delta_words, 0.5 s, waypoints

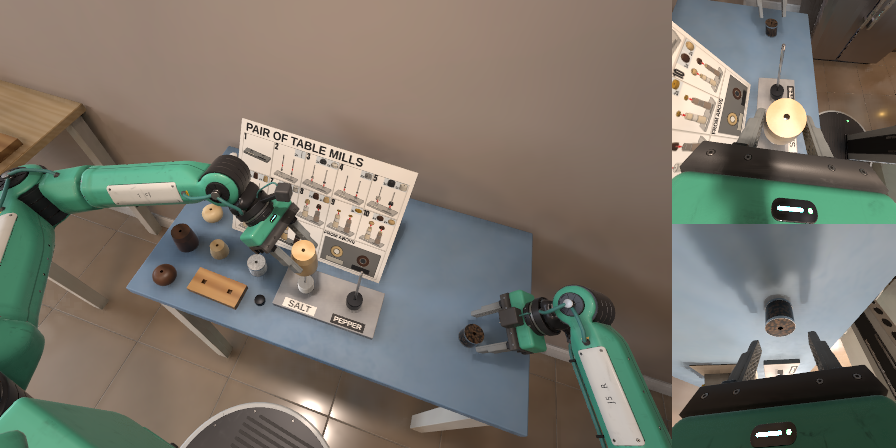R 345 735 206, -50 86 4, -8 0 -100, 66. L -40 613 318, 63 70 -32, -45 0 -89, 52. Base. Camera 806, 4 84 54, 100 -4 0

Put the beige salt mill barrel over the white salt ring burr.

R right 0 L left 1 down 77 close 12 B500500500
